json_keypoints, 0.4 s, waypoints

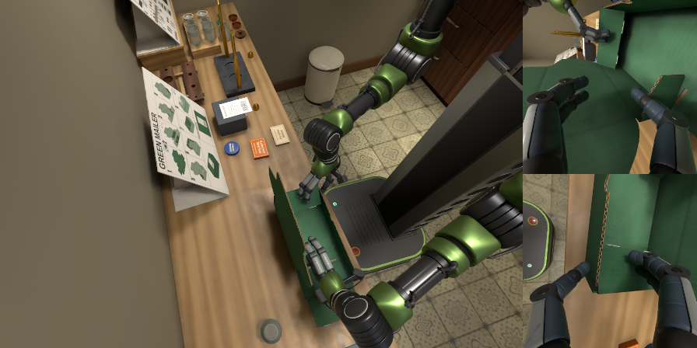R 408 1 839, 34 38 -86, 86 24 44, 59, tips 0 -37 145, 12 34 146, -12 44 146. L 493 177 893, 15 -92 -37, -5 37 -93, 60, tips 0 39 146, 12 -38 147, -12 -38 147. Base. Camera 629 297 1619, -9 -47 -88, -97 25 -4
{"right": {"points": [367.6, -43.9, 942.0, 374.4, -8.4, 821.0, 442.2, 10.7, 856.0], "thumb": [0.0, -36.7, 145.0], "index": [11.5, 34.2, 146.4], "middle": [-11.5, 43.9, 146.4]}, "left": {"points": [474.8, 287.5, 937.4, 490.8, 191.9, 856.2, 494.6, 162.8, 930.2], "thumb": [0.0, 39.2, 145.7], "index": [11.5, -37.6, 146.8], "middle": [-11.5, -37.6, 146.8]}, "base": [0.0, 0.0, 0.000]}

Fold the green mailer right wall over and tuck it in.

{"right": {"points": [375.7, -37.2, 938.9, 378.4, -8.1, 816.7, 445.3, 10.3, 845.6], "thumb": [0.0, -35.4, 145.0], "index": [11.5, 35.4, 146.4], "middle": [-11.5, 38.8, 146.5]}, "left": {"points": [473.3, 286.7, 927.0, 487.9, 194.0, 836.1, 493.7, 157.8, 932.7], "thumb": [0.0, 62.3, 143.2], "index": [11.5, -38.4, 146.7], "middle": [-11.5, -38.4, 146.7]}, "base": [0.0, -0.1, -0.001]}
